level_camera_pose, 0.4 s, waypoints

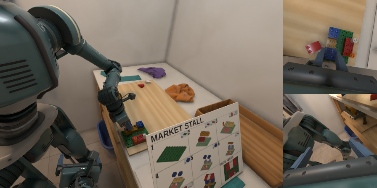R -199 510 282, -42 42 80, 89 35 28, 110. L -25 491 442, 37 91 16, 41 -1 -91, 30. Base. Camera 1361, 5 57 82, 100 -8 0
R450628320458542580589535528110 L494623361537591516541499409030 B500500500

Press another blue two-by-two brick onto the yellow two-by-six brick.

L494624360537591516541499409000 B499500500
